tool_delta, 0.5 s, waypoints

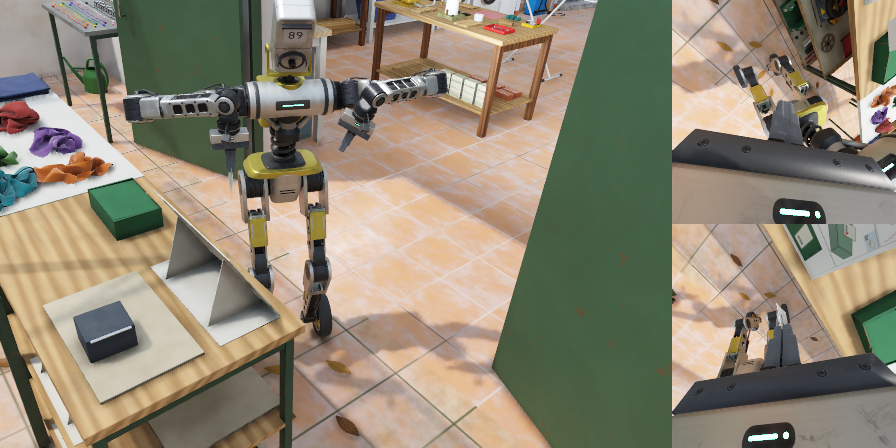R -278 842 1581, 0 100 0, -96 0 -29, 0. L 68 823 1723, -42 91 7, -90 -42 13, 0. Base. Camera 1114, 3 55 84, 100 -6 0

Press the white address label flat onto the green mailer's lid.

R501499500500500500499 L500499499500500500500 B441502461
